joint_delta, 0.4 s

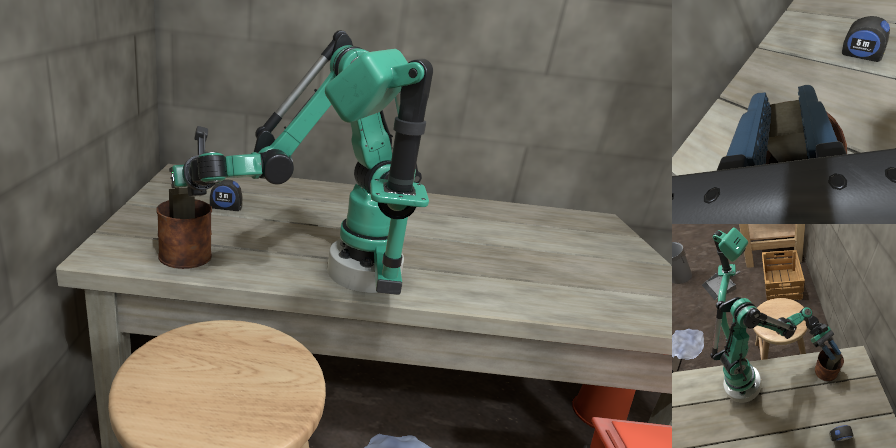R joints -28 22 142 -64 86 88, 349 1 153, 47 -76 -44, -85 -53 0, 21. Camera 69 906 510, 0 -91 -41, -99 -4 10

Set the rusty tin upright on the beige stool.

R566350355685459445500
